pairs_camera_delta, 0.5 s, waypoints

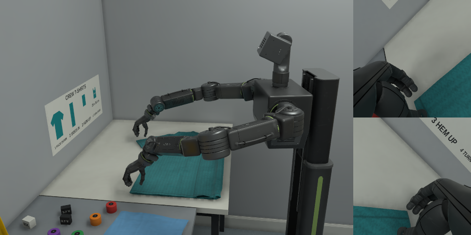R -195 95 1884, 3 94 34, -98 -4 17, 30, tips 12 18 104, 17 60 106, 3 61 105, -10 61 102, -23 63 92. L -168 267 1413, 2 94 34, 98 4 -17, 30, tips 13 -18 104, 17 -61 105, 3 -60 106, -11 -61 102, -24 -63 92. Base. Camera 775, -3 -94 -34

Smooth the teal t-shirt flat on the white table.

R: position x=+0 y=+34 z=+13 thumb thumb_x=+0 thumb_y=+0 thumb_z=+1 index index_x=+0 index_y=+0 index_z=+0 middle middle_x=+0 middle_y=+0 middle_z=+0 ring ring_x=+0 ring_y=+0 ring_z=+0 little little_x=+0 little_y=+0 little_z=+0 | L: position x=+3 y=+34 z=+8 grip=-1 thumb thumb_x=+0 thumb_y=+0 thumb_z=+0 index index_x=+0 index_y=+0 index_z=+0 middle middle_x=+0 middle_y=+0 middle_z=+0 ring ring_x=+0 ring_y=+0 ring_z=+0 little little_x=+0 little_y=+0 little_z=+0 | base forward=+0 left=+0 turn_left=+0.0
